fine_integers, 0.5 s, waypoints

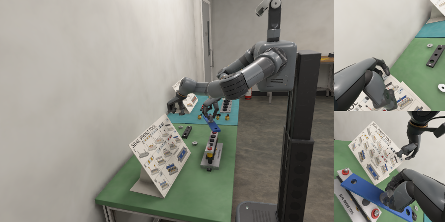R 382 79 231, 0 0 -100, 97 24 0, 14, tips 17 31 123, 25 62 125, 6 61 124, -14 42 57. L 579 139 264, 0 1 -100, -92 39 0, 23, tips 17 -19 108, 26 -74 109, 6 -44 75, -13 -41 67. Base. Camera 262 1330 721, 28 -90 -33, -96 -27 -10
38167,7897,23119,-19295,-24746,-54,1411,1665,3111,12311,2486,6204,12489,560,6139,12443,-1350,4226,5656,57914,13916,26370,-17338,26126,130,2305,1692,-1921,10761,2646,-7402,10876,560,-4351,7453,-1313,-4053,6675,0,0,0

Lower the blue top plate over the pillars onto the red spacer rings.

37272,15104,22691,-23702,-20638,-105,0,1980,5824,11195,2391,4645,11940,560,4767,11813,-1327,4146,5701,57908,13943,26388,-17337,26125,120,2343,1684,-1839,10786,2684,-7439,10889,560,-4383,7385,-1325,-4075,6615,1,1,2
